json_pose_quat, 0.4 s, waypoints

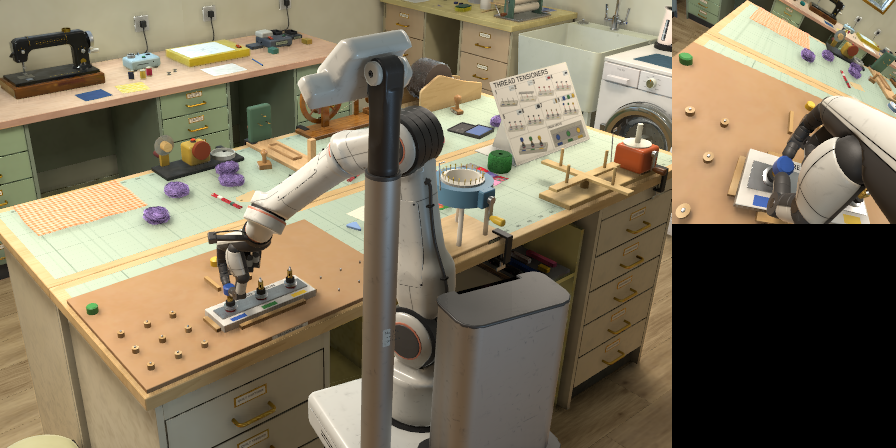R 543 226 81, -1 13 -99, 100 1 -1, 10, tips 23 45 154, 25 87 156, 9 64 89, -15 60 80, -31 60 72. Base. Camera -973 645 1042, 81 -37 -45, -41 -91 0
{"arm": {"position": [0.543, 0.226, 0.081], "rotation": [0.049, -0.703, -0.708, -0.044], "gripper": 0.010, "thumb": [0.023, 0.045, 0.154], "index": [0.025, 0.087, 0.156], "middle": [0.009, 0.064, 0.089], "ring": [-0.015, 0.060, 0.080], "little": [-0.031, 0.060, 0.072]}, "base": [0.000, 0.000, 0.000]}

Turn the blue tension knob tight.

{"arm": {"position": [0.542, 0.227, 0.081], "rotation": [0.036, -0.839, -0.540, -0.052], "gripper": 0.000, "thumb": [0.026, 0.058, 0.149], "index": [0.027, 0.074, 0.150], "little": [-0.030, 0.060, 0.072]}}
